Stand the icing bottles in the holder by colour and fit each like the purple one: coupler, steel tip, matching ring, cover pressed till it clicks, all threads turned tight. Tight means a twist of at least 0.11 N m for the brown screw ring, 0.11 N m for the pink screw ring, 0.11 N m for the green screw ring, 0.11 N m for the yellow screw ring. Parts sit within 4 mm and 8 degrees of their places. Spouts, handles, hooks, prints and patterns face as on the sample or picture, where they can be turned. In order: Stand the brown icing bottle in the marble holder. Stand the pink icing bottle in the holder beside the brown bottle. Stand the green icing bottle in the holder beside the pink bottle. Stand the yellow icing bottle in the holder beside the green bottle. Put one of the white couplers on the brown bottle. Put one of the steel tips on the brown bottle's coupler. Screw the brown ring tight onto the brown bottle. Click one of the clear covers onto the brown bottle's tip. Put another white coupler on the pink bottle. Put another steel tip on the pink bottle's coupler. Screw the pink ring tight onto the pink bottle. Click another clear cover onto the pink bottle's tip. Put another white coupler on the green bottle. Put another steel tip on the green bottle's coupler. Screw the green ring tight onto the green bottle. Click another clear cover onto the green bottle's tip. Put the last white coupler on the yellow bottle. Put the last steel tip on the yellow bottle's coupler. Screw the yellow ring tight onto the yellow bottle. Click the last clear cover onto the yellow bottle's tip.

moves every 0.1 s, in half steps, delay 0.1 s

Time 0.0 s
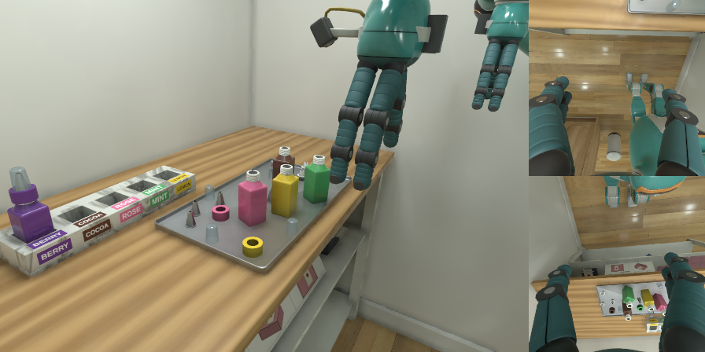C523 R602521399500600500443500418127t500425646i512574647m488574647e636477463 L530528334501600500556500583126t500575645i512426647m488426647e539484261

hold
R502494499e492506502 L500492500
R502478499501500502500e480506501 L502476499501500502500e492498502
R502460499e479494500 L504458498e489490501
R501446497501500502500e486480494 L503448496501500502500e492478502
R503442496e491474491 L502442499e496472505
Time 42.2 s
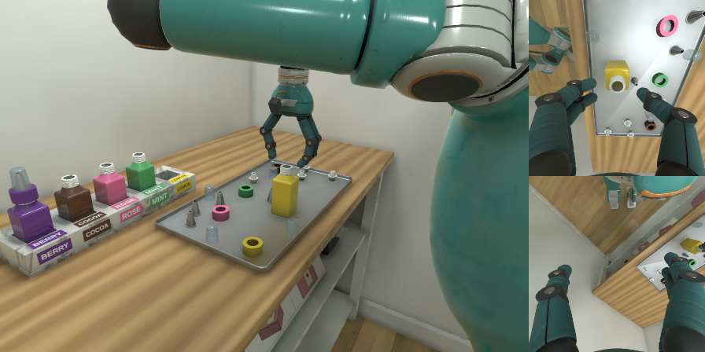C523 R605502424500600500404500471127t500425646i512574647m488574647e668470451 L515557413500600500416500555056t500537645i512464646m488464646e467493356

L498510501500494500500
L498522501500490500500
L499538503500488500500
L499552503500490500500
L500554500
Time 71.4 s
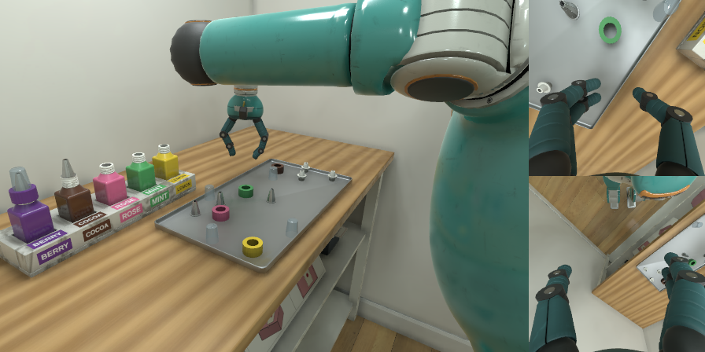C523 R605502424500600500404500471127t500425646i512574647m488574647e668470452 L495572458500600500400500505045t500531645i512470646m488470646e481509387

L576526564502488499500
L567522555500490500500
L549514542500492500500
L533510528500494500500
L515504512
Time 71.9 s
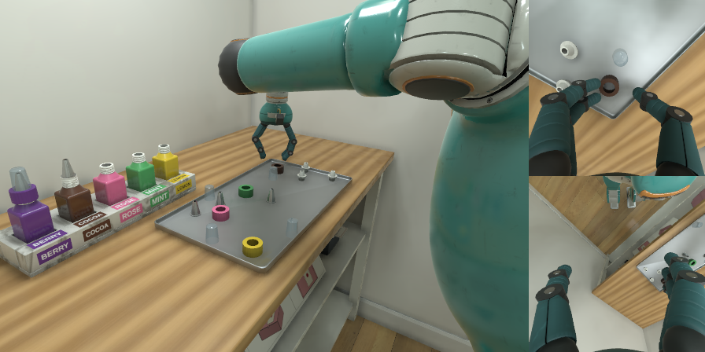C523 R605502424500600500404500471127t500425646i512574647m488574647e668470452 L513577473500600500400500495045t500531645i512470646m488470646e495513401

L504502503
hold
L500502500
L500502500
L500512500
L497524499
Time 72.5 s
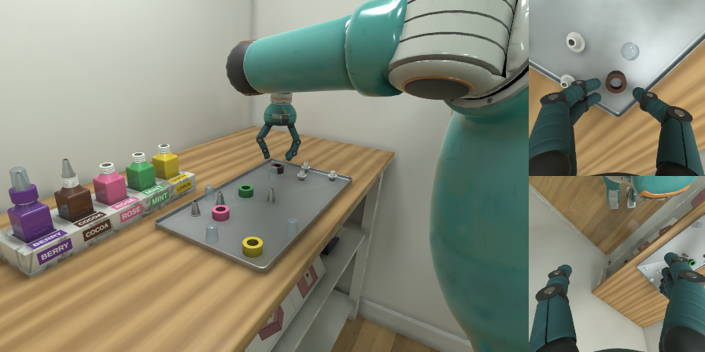C523 R605502424500600500404500471127t500425646i512574647m488574647e668470452 L514578474500600500400500495045t500531645i512470646m488470646e495513402

L498534501
L498534501
L500528500
L500520500
hold
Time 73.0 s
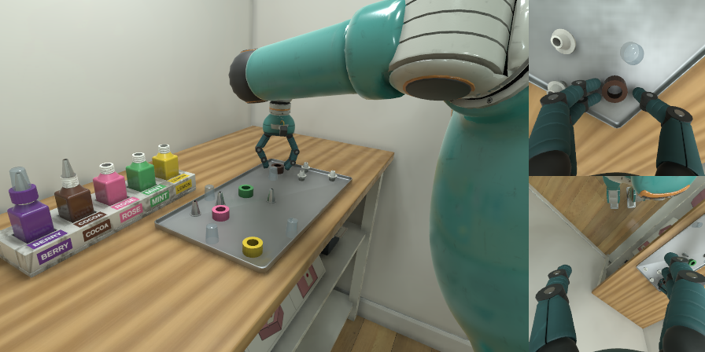C523 R605502424500600500404500471127t500425646i512574647m488574647e668470452 L514586474500600500400500495045t500531645i512470646m488470646e497517402

L500504500
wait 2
Lt500496500i500504500m500504500
Lt500495500i500505500
Lt500495500m500504500
Lt500495500i500505500m500504500
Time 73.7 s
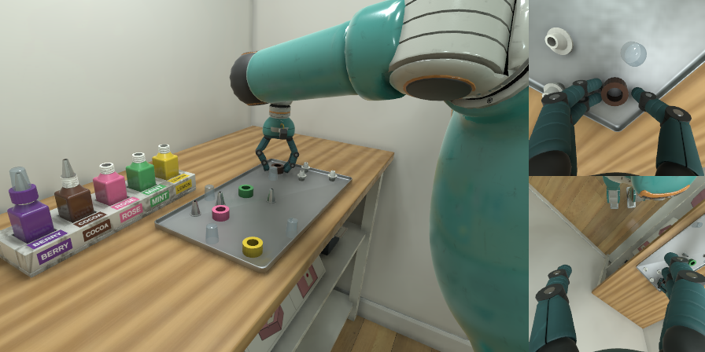C523 R605502424500600500404500471127t500425646i512574647m488574647e668470452 L514587474500600500400500495038t500528645i512473646m488473646e497517402

Lt500495500i500505500m500504500
Lt500495500i500505500m500504500
Lt500499500i500505500m500504500
Lt500497499i500502499m500501500
Lt500492497i500505498m500505498
Lt500486495i500508497m500508497
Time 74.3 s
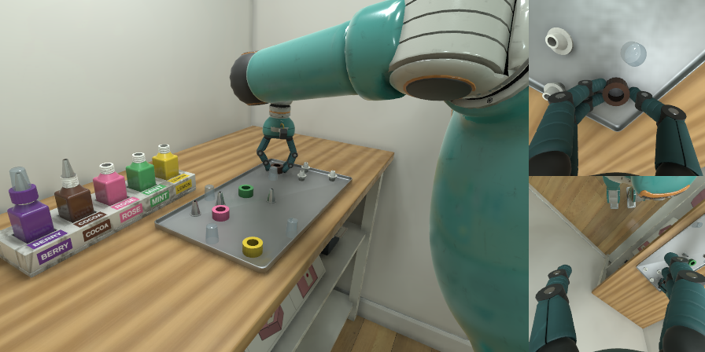C523 R605502424500600500404500471127t500425646i512574647m488574647e668470452 L514587474500600500400500495030t500524646i512477647m488476647e497517402

L500496500i500509497m500509497
L499480498t500487496i500510497
L495458496502498499500
L480442483502494499500
L460434467500490500500t500488496
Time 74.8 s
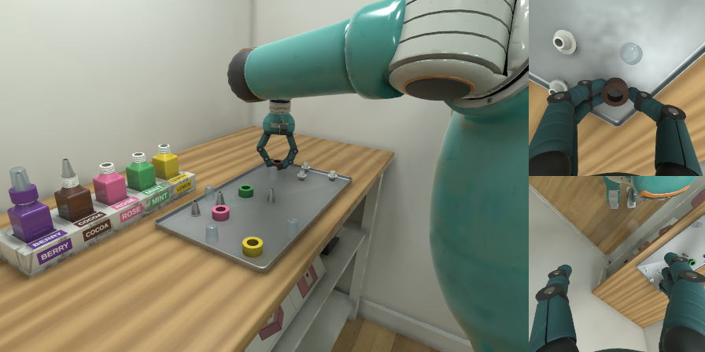C523 R605502424500600500404500471127t500425646i512574647m488574647e668470452 L513581473500600501400500494028t500522645i512478646m488477646e493513400

L444438453500486500500
L434444444500484500500
L427454439498482501500
L425460435497480499500
L423464434499480498500
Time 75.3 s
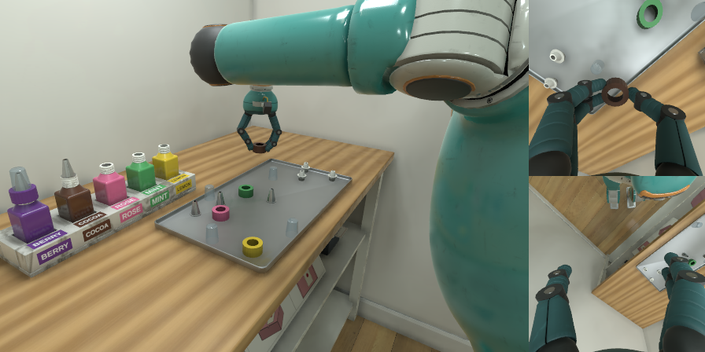C523 R605502424500600500404500471127t500425646i512574647m488574647e668470452 L496566459499600501402500479028t500522645i512478646m488477646e478505384

L423468434500482500500
L423470434500482500500
L422472433500480500500
L420474434500480500500
L421478435497480499500
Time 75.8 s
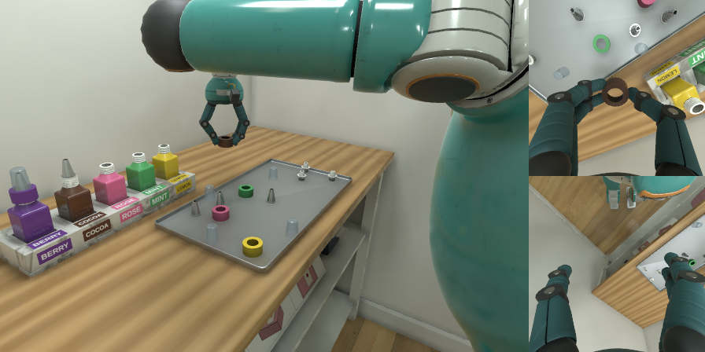C523 R605502424500600500404500471127t500425646i512574647m488574647e668470452 L475557441500600501408500462028t500522645i512478646m488477646e468498364

L420478434497480499500
L419480432500480500500
L422480433500480500500
L422480433500480500500
L420482434500480500500
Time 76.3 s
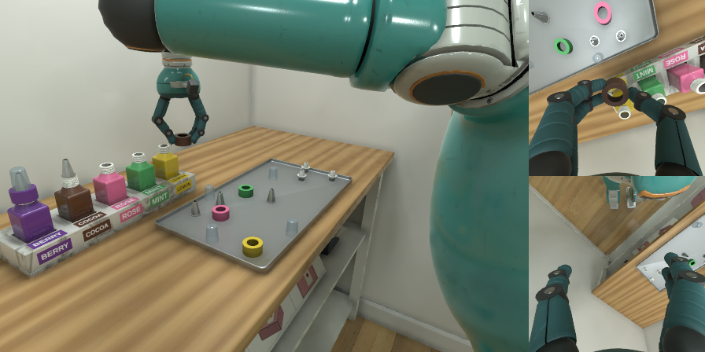C523 R605502424500600500404500471127t500425646i512574647m488574647e668470452 L453551423500600500417500445028t500522645i512478646m488477646e466491348

L419484432498480501500
L419486432498480501500
L419486432500480500500
L421488431500480500500
L422488433501480502500
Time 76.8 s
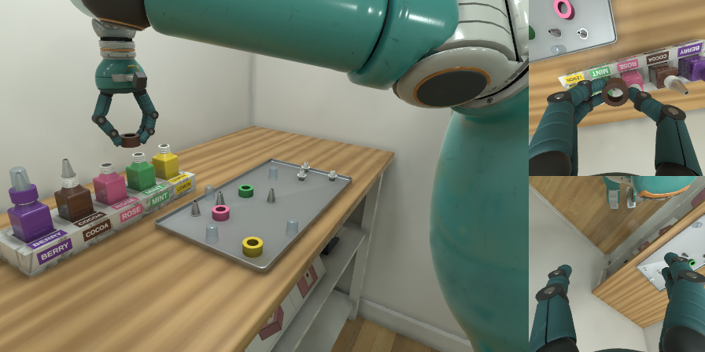C523 R605502424500600500404500471127t500425646i512574647m488574647e668470452 L431547404500600500429500430028t500522645i512478646m488477646e466486338

L428490441501482502500
L435492446498484501500
L454496459498488501500
L468500474500492500500
L485506488
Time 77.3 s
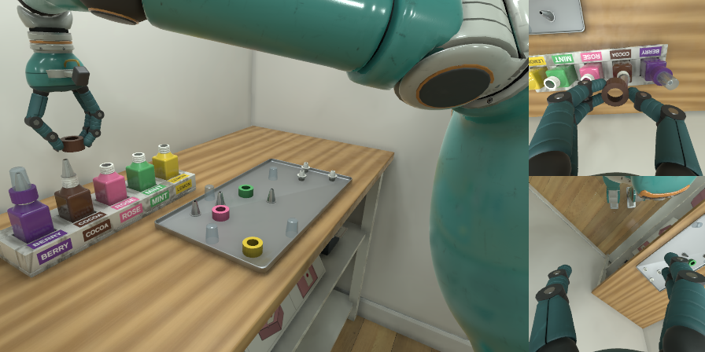C523 R605502424500600500404500471127t500425646i512574647m488574647e668470452 L414545391500600500439500420028t500522645i512478646m488477646e466486336

L496514497
L500510500
hold
hold
L499514498
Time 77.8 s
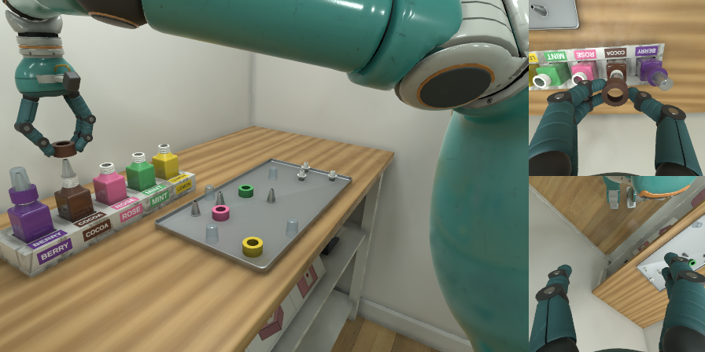C523 R605502424500600500404500471127t500425646i512574647m488574647e668470452 L413547390500600500440500420028t500522645i512478646m488477646e466487336

L499526498
L500532500
L500532500e499500503
L500534500e498502505
L498530501
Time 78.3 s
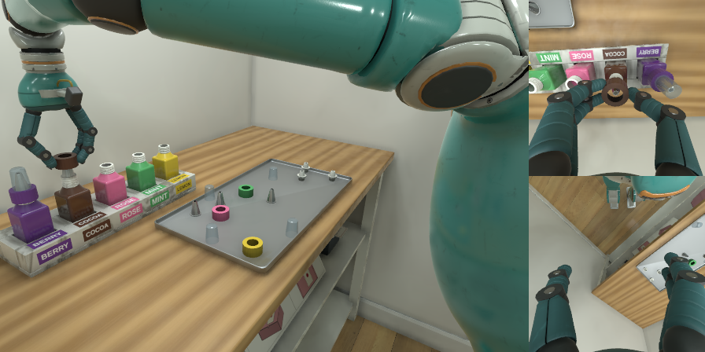C523 R605502424500600500404500471127t500425646i512574647m488574647e668470452 L413555389500600500440500420028t500522645i512478646m488477646e466488337

L500526500
L500522500
L500510500
hold
hold
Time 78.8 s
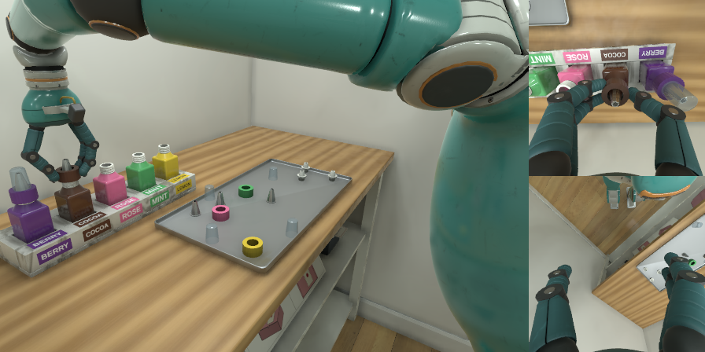C523 R605502424500600500404500471127t500425646i512574647m488574647e668470452 L413559389500600501440500420028t500522645i512478646m488477646e465490337

L498506501498544501500t500486495i500512497m500511497
L498506501498588501500t500481493i500516495m500515496
L498504501497604499500t500480493
L498506501497608499500t500480492i500516495m500515495
L498506501500608500500
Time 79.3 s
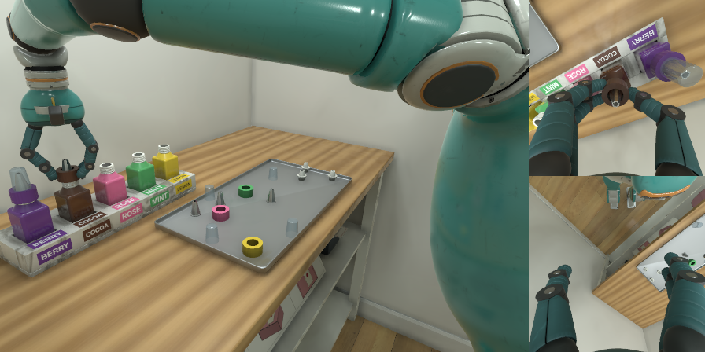C523 R605502424500600500404500471127t500425646i512574647m488574647e668470452 L412559389500600500405500469027t500522645i512478646m488477646e465491338

L500504500500608500500
L500504500498608501500
L500506500498608501500
L500506500498608501500
L500504500498608501500
